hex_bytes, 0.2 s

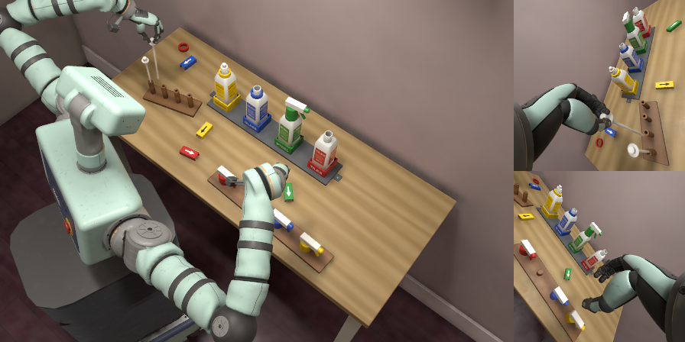R 50 1078 608, 0 100 0, 49 0 87, 40, tips 12 13 105, 20 65 106, 6 66 105. L -314 1104 1143, 0 100 0, -96 0 -27, 5, tips 12 -29 104, 20 -45 106, 6 -49 105. Base. Camera 1385, 0 85 52, 100 0 0

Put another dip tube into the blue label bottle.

8007FB7FF8008008007F48008008008008008008008008008297CE5C9800800800FFF8007E07F17F980E7FC7FB8127F8800800800
